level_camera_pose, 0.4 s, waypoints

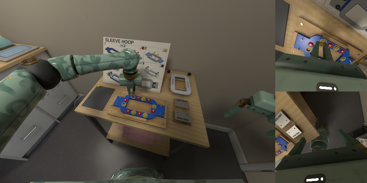R 387 315 129, 0 100 0, 81 0 -58, 110. L -36 405 354, -1 100 0, 100 1 1, 14. Base. Head -1 48. Camera 472, 0 75 66, 100 0 0
R597579282500600500581500442110 L491601338499600500600501501014 B500500500 E500500

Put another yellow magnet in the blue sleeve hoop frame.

L494604338500600500600500501011
